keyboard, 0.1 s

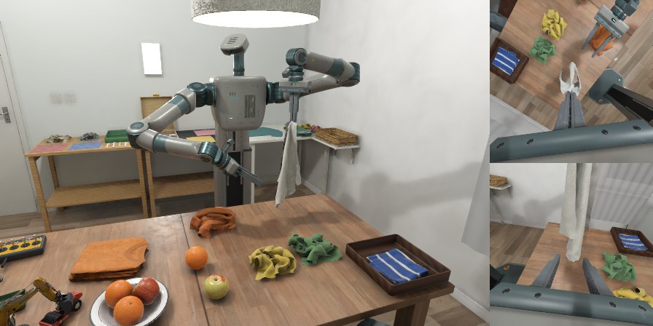R 52 493 1240, 78 58 24, 30 0 -95, 57. L 214 234 1311, 0 100 0, -88 0 47, 2. Base. Camera 712, 0 32 95, 100 0 0

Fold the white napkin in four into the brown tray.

R> f1 x3 L> e2 x2
